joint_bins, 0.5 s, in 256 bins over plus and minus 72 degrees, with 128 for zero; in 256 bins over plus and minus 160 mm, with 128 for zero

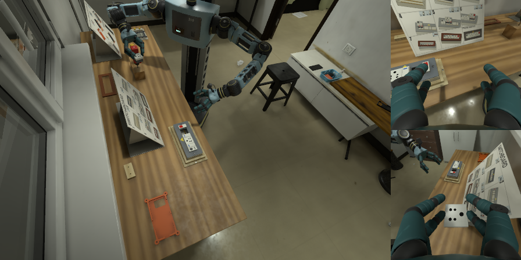R joints 48 72 -34 127 101 -54 77, 467 -136 300, 41 72 -56, 87 -50 0, 36, tips 19 -26 131, 19 26 131, -19 28 131, -19 -28 131. L joints 58 78 -72 97 139 -47 15, 517 261 150, 36 -76 -54, -91 -42 0, 99, tips 19 58 131, 19 -58 131, -19 -58 131, -19 58 131. Torso joints 638. Base. Camera 1238 477 933, -56 -16 -81, -38 92 9

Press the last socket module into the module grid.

129 125 127 127 126 127 129 84 128 128 128 128 128 128 128 127 127 128 129 128 128 127 128 126 129 127 127 227 128 128 128 128 128 128 128 128 128 128 128 128 128 146 146 128
